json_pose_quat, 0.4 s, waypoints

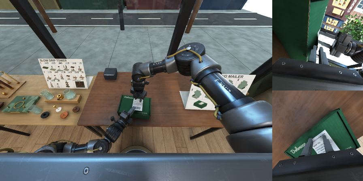R 511 -17 89, 3 -1 -100, -54 -84 -1, 34. L 421 20 100, 83 -53 -18, 20 -3 98, 9. Base. Head 0 52. Camera 124 0 696, 62 0 -79, 0 -100 0
{"right": {"position": [0.511, -0.017, 0.089], "rotation": [0.002, -0.959, 0.283, -0.017], "gripper": 0.034}, "left": {"position": [0.421, 0.020, 0.100], "rotation": [0.574, 0.659, 0.396, 0.281], "gripper": 0.009}, "base": [0.000, 0.000, 0.000], "head": [0.002, 0.906]}

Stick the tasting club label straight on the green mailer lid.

{"right": {"position": [0.512, -0.017, 0.085], "rotation": [0.000, -0.959, 0.283, -0.015]}, "left": {"position": [0.383, 0.035, 0.108], "rotation": [0.573, 0.659, 0.400, 0.278]}}
